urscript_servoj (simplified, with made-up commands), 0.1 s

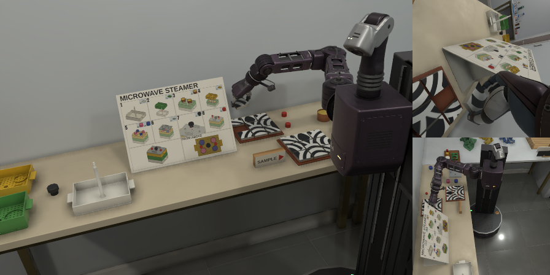R joints 88 111 -85 121 69 -60 -14, 338 -503 152, 2 -53 -85, 95 29 -15, 33, tips 13 9 105, 13 72 105, 6 38 52, -9 36 47, -18 36 43. Torso joints 617. Base. Camera 502 951 853, -1 -86 -50, -100 6 -8
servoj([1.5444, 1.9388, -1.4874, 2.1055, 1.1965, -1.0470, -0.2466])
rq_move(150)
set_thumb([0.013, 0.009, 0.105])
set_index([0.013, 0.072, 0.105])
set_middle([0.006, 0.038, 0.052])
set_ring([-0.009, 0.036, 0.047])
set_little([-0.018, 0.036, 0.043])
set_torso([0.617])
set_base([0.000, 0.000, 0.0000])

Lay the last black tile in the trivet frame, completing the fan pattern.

servoj([1.4760, 1.9088, -1.6621, 2.0397, 0.9995, -0.8744, -0.0827])
rq_move(199)
set_thumb([0.014, 0.021, 0.104])
set_index([0.014, 0.060, 0.105])
set_ring([-0.009, 0.036, 0.046])
